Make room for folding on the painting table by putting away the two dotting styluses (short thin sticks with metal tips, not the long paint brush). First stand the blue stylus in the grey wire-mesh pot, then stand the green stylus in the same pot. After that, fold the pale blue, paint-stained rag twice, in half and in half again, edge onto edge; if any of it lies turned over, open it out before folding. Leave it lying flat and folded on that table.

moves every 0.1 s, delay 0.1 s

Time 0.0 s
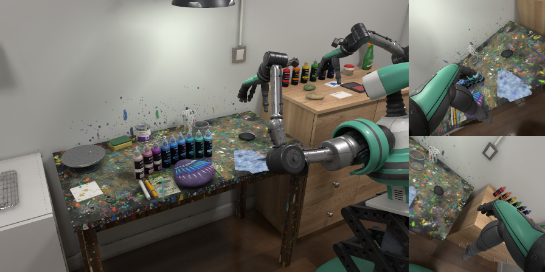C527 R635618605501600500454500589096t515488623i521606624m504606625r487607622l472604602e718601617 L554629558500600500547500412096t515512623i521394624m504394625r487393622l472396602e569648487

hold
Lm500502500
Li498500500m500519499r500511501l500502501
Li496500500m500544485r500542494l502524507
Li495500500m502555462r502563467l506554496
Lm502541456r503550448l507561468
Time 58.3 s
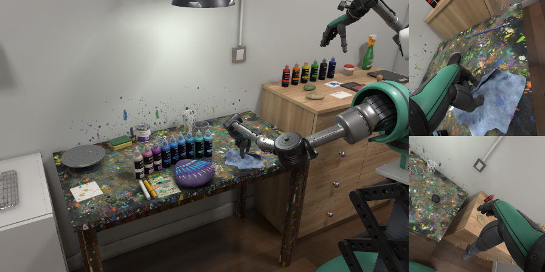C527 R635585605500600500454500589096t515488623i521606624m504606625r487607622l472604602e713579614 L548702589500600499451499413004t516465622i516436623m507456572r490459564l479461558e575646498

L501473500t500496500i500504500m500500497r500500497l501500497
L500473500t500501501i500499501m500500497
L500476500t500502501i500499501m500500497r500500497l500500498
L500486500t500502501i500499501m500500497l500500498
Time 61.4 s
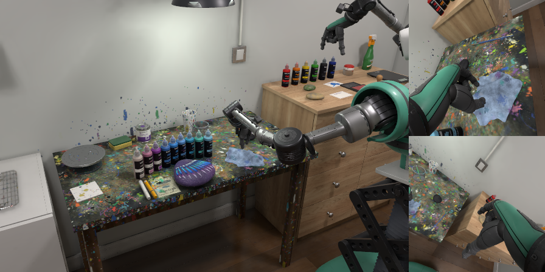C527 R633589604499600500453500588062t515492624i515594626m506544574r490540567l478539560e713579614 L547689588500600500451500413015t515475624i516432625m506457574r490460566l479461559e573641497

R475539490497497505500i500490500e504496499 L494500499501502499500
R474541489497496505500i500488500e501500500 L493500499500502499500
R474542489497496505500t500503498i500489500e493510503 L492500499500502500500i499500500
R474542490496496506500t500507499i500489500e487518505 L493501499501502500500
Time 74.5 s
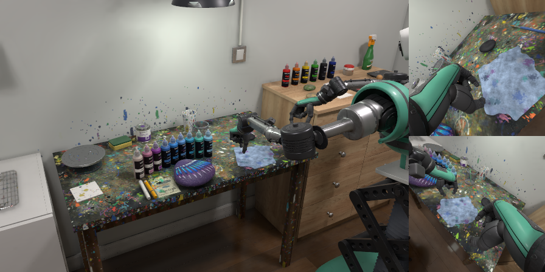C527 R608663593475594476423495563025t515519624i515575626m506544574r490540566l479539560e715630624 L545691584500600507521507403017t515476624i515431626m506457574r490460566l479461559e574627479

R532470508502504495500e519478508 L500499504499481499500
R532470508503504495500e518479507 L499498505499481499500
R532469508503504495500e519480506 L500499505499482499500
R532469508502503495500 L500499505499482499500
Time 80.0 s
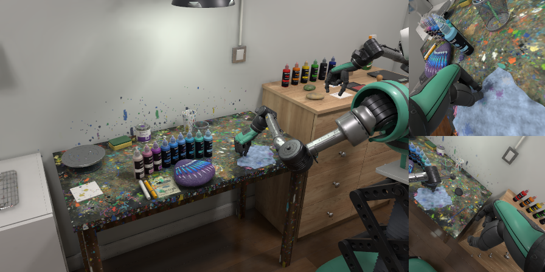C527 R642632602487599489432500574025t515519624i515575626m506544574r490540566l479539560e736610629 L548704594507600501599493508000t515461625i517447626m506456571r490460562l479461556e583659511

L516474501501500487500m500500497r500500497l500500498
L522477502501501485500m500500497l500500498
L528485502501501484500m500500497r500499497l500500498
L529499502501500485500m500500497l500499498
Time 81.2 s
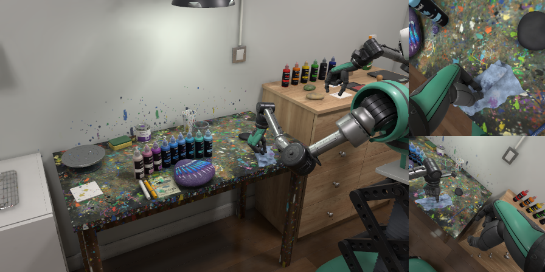C527 R642632602487599489432500574025t515519624i515575626m506544574r490540566l479539560e736610629 L570703596550586504586450507000t515462625i516448626m507455563r490457556l478458551e587664514

Lt504468484i507532482m500500501r500500501l500501501
L501499500t501487494i502512494m500501505r500500503l500500503
L502499500t500508499i499490499m500501506r500503507l501502507
L502499500t500514499i499483499m500502508r500502505l501502507
L502499500t500516500i499482499m500500506r500501503
L502498500t500510500i499486500m500500505r500500502
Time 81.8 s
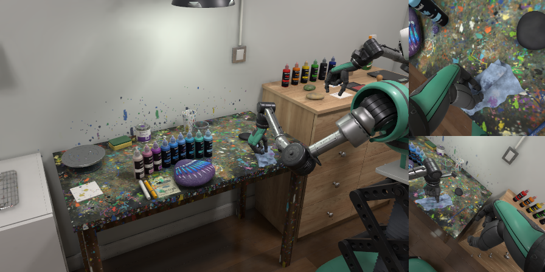C527 R642632602487599489432500574025t515519624i515575626m506544574r490540566l479539560e736610629 L570702596550587504586450507004t515468624i516441625m507456569r490459562l478460557e587664514

L502494500t500503500i499490500r500500502l500500501
L503486502i499493501r500500502
L503479507500501500500r500500502
L502475513500503500500i500502501
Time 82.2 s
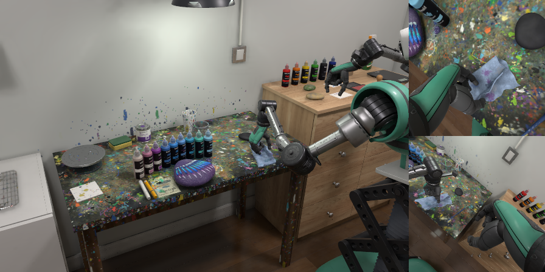C527 R642632602487599489432500574025t515519624i515575626m506544574r490540566l479539560e736610629 L571699596550587504586450507021t515477624i515426624m507457574r490459564l478461559e587663514

L501480514501507501500i500505500
L501489510503513503500i500505500
L500495507504517504500
L500497506504518504500e494494496
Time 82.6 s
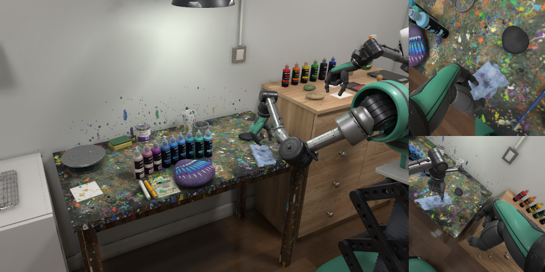C527 R642632602487599488432500574025t515519624i515575626m506544574r490540566l479539560e736610629 L572691601548588500588452496019t515477624i515429625m507457574r490459565l478461559e586661519

L500497506504518504500
L500497507504518504500
L500498507504518504500
L500498506504518504500
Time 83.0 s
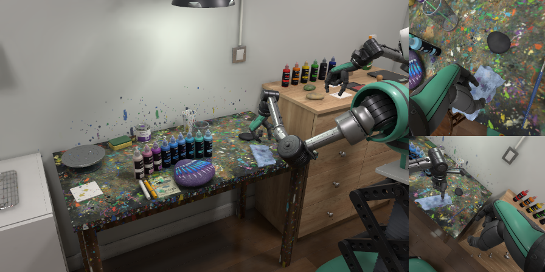C527 R642632602487599489432500574025t515519624i515575626m506544574r490540566l479539560e736610629 L572690604542591492585458469019t515477624i515430625m507457574r490459565l478461559e584658518

L500499506504518504500
L500499506504518504500
L500499506504518504500
L500499506504518504500
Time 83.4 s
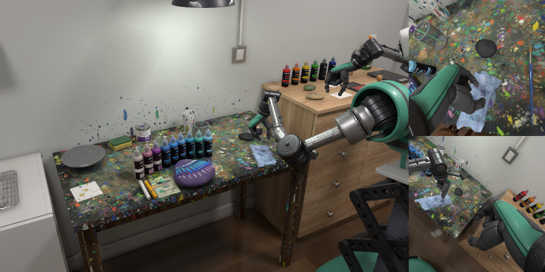C527 R642632602487599489432500574025t515519624i515575626m506544574r490540566l479539560e736610629 L571690607533593487576465445019t515477624i515430625m507457574r490459565l478461559e583657517

L500500507504518504500
L500500507504518504500
L500500506504518504500
L500500505504517504500
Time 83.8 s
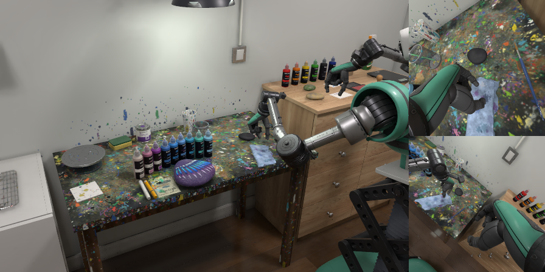C527 R642632602487599489432500574025t515519624i515575626m506544574r490540566l479539560e736610629 L571690610523596484559473424019t515477624i515430625m507457574r490459565l478461559e582657516

L500500505504517504500
L500500506504518504500
L500500506504518505500
L500500506504518504500
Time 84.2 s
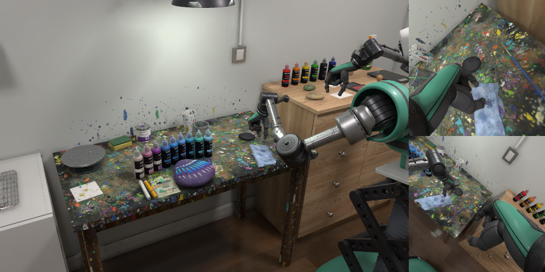C527 R642632602487599489432500574025t515519624i515575626m506544574r490540566l479539560e736610629 L570690612513598485538481409019t515477624i515430625m507457574r490459565l478461559e581656515

L500500505504518504500
L500500505504518504500
L500500504503513503500
hold
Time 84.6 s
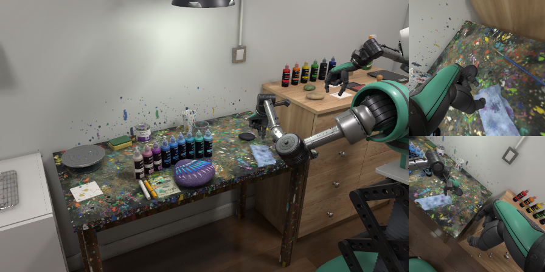C527 R642632602487599489432500574025t515519624i515575626m506544574r490540566l479539560e736610629 L570691615502599488513488402019t515477624i515430625m507457574r490459565l478461559e581655515

hold
L500502500500500500500
L499513499
L499524499
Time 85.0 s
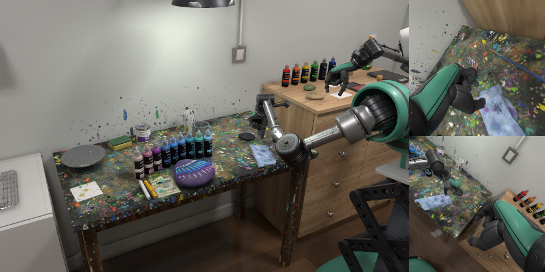C527 R642632602487599489432500574025t515519624i515575626m506544574r490540566l479539560e736610629 L569691615500599489508489401019t515477624i515430625m507457574r490459565l478461559e581655515

L499528499500501500500
L499525499
L500520499
L500514499501500500500
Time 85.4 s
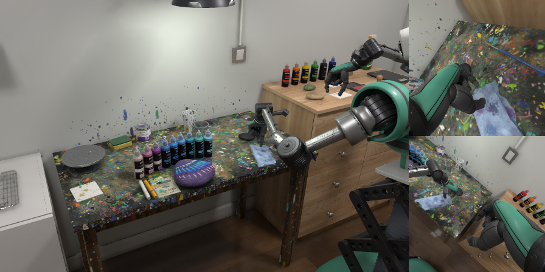C527 R642632602487599489432500574025t515519624i515575626m506544574r490540566l479539560e736610629 L569702615500599489507489401019t515477624i515430625m507457574r490459565l478461559e583658514

L500508499
Lt500497500i500503500
Lt500491498i501509498m500500497r500500498l501500498
Lt501485496i502515496r500500497
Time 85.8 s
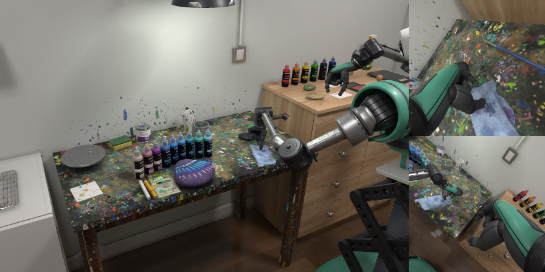C527 R642632602487599489432500574025t515519624i515575626m506544574r490540566l479539560e736610629 L569705615500600491507491401018t515477624i515431625m507457574r490459565l478461559e584659513

Lt501487497i502512497m500500497l501499497
Lt501494499i501504499m500500497r500500497
Lt500500501i499498501m500500497r500500497l501500498
R500500500 Lt500502502i499496502m500500497l500500498
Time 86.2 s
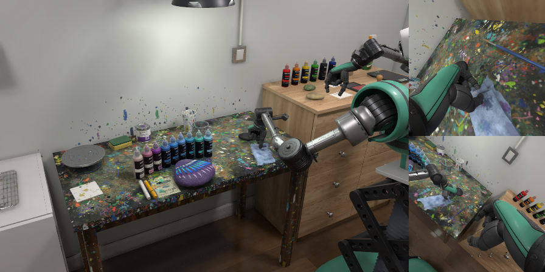C527 R642632602487599489432500574025t515519624i515575626m506544574r490540566l479539560e736610629 L569705615500599490507490401002t515466622i517443622m507457570r490459562l479460556e584659513

L500502499t501493499i501506499m500500497r500499497l500500498
L500503497t502480493i503519493
L500503495t504471488i505527487m500499497l500499498
L500503495t504473488r500499498
